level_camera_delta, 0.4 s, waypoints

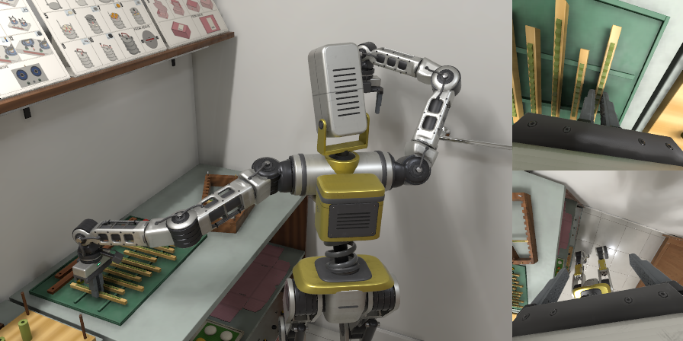R 370 526 1634, 0 100 0, 100 0 7, 110. L -487 928 1143, 0 100 0, -40 0 -92, 11. Base. Camera 960, 0 42 91, 100 1 0

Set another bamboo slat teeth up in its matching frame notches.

L500490500500500500489
